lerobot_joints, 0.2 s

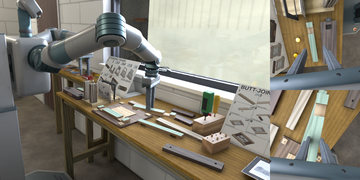R joints -16 114 0 110 -73 66 -91, 460 -554 129, 1 0 -100, -93 -37 -1, 32. L joints 106 43 -97 122 -78 87 -10, 499 185 172, 0 0 -100, -100 -4 0, 53. Torso joints 661. Base. Camera -312 -1273 529, 65 71 -28, 74 -67 4
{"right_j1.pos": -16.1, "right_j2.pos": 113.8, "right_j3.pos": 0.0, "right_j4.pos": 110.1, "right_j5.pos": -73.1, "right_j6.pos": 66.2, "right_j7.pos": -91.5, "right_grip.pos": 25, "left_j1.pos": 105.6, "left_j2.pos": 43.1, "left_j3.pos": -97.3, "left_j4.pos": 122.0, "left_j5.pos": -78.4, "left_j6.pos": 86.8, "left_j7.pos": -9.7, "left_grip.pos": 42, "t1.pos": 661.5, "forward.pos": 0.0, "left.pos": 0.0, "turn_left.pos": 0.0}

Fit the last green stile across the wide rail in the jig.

{"right_j1.pos": -20.9, "right_j2.pos": 115.0, "right_j3.pos": 4.6, "right_j4.pos": 116.0, "right_j5.pos": -75.3, "right_j6.pos": 63.9, "right_j7.pos": -103.2, "right_grip.pos": 0, "left_j1.pos": 101.0, "left_j2.pos": 46.6, "left_j3.pos": -100.8, "left_j4.pos": 121.6, "left_j5.pos": -85.2, "left_j6.pos": 83.8, "left_j7.pos": -13.5, "left_grip.pos": 42, "t1.pos": 662.1, "forward.pos": 0.0, "left.pos": 0.0, "turn_left.pos": 0.0}
